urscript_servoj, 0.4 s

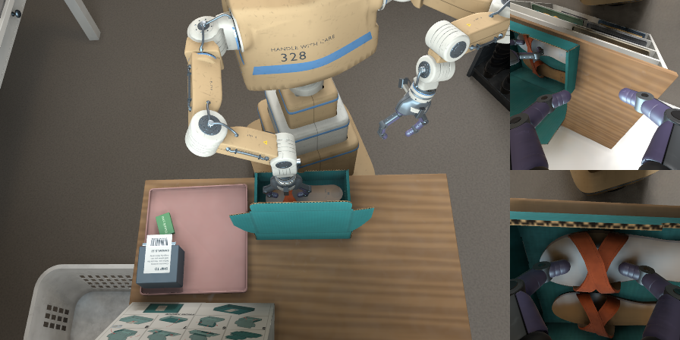R joints 95 19 -115 97 -66 -1 95, 384 -184 751, 0 -1 -100, 30 95 0, 57, tips 0 -38 133, 0 36 133. L joints 101 35 -76 117 -83 8 85, 389 135 955, 16 -34 -93, 3 94 -34, 58, tips 0 38 136, 0 -38 138. Torso joints 426. Base. Camera 938 -287 2155, -43 2 -90, 27 96 -11
servoj([1.6604, 0.3390, -2.0078, 1.6979, -1.1510, -0.0179, 1.6512]) # right
rq_move(140) # right
set_thumb([0.000, -0.038, 0.133]) # right
set_index([0.000, 0.036, 0.133]) # right
servoj([1.7634, 0.6092, -1.3214, 2.0335, -1.4467, 0.1313, 1.4764]) # left
rq_move(137) # left
set_thumb([0.000, 0.038, 0.136]) # left
set_index([0.000, -0.038, 0.138]) # left
set_torso([0.426])
set_base([0.000, 0.000, 0.0000])

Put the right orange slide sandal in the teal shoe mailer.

servoj([1.6762, 0.3377, -1.9960, 1.7087, -1.1672, -0.0054, 1.6627]) # right
rq_move(145) # right
set_thumb([0.000, -0.035, 0.133]) # right
set_index([0.000, 0.036, 0.134]) # right
servoj([1.7636, 0.6097, -1.3210, 2.0346, -1.4467, 0.1313, 1.4772]) # left
set_thumb([0.000, 0.037, 0.136]) # left
set_index([0.000, -0.037, 0.137]) # left
set_base([0.000, 0.000, 0.0001])
